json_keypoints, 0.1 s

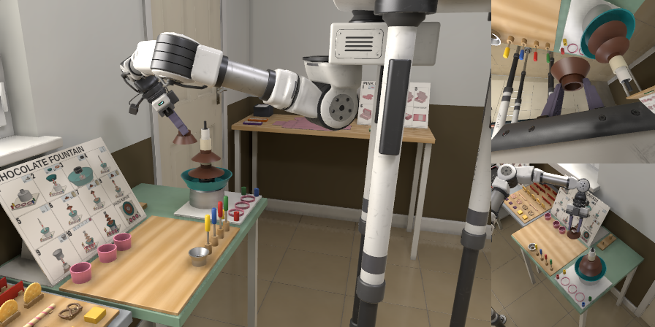R 680 -152 309, -51 -26 -82, 46 -89 0, 37. Base. Camera 176 947 562, 26 -92 -29, -96 -27 0
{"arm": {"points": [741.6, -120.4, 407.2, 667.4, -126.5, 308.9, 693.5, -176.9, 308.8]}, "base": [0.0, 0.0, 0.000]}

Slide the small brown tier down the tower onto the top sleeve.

{"arm": {"points": [738.5, -163.7, 434.9, 667.3, -175.9, 336.6, 687.4, -214.8, 336.6]}}
